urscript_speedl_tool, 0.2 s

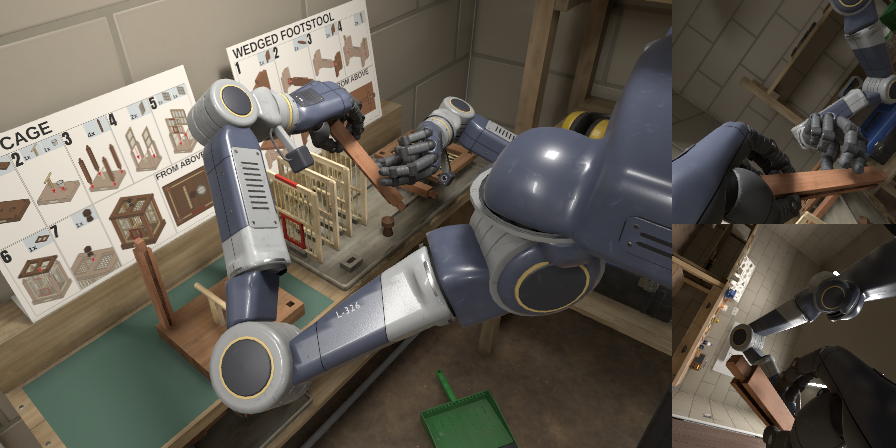R 49 470 744, -92 2 -39, 37 -24 -90, 33, tips 15 23 124, 24 71 126, 6 71 125, -9 40 65, -21 38 59. L -7 404 740, 26 83 49, -73 50 -46, 16, tips 15 -31 124, 21 -62 125, 4 -62 125, -13 -56 122, -28 -59 110. Base. Camera 751, -3 61 79, 100 5 0

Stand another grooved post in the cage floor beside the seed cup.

speedl(in_tool([0.001, 0.002, -0.094, 0.00, 0.00, 0.00]), a=5) # right
rq_move(166) # right
set_thumb([0.000, 0.000, 0.000]) # right
set_index([0.000, 0.000, 0.000]) # right
set_middle([0.000, 0.000, 0.000]) # right
set_ring([-0.005, 0.000, 0.009]) # right
set_little([0.000, 0.000, 0.000]) # right
speedl(in_tool([0.000, 0.000, 0.000, 0.00, 0.00, 0.00]), a=5) # left
rq_move(253) # left
set_thumb([0.000, 0.000, 0.000]) # left
set_index([0.000, 0.000, 0.000]) # left
set_middle([0.000, 0.000, 0.000]) # left
set_ring([0.000, 0.000, 0.000]) # left
set_little([0.000, 0.000, 0.000]) # left
set_base([0.000, 0.000, 0.00])
